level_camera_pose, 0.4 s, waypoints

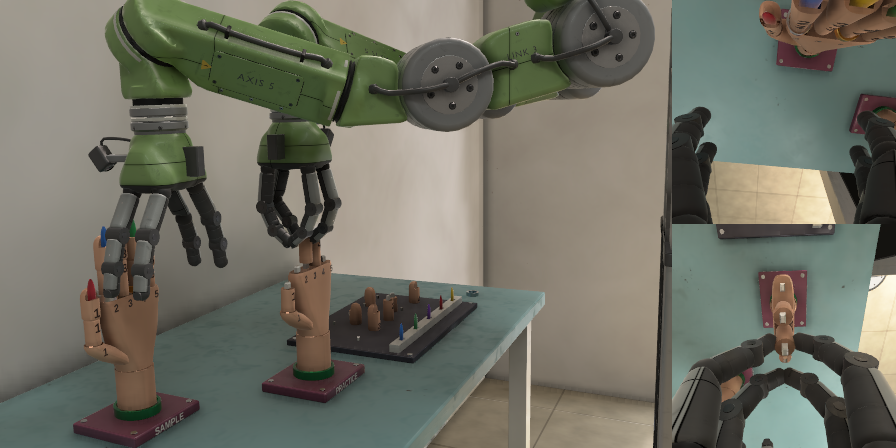R -56 171 948, 0 100 0, 88 0 -47, 11, tips 18 -12 146, 18 14 146, -18 4 146, -18 -5 145. L -187 174 781, 0 100 0, 39 0 92, 126, tips 18 74 147, 18 -74 147, -18 -74 147, -18 74 147. Base. Camera 1185, -1 16 99, 100 3 0
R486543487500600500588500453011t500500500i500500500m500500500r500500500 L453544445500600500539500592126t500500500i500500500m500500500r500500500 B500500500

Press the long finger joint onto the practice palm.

R486547488500600500588500453000t500527484i500460475m500463472r500536472
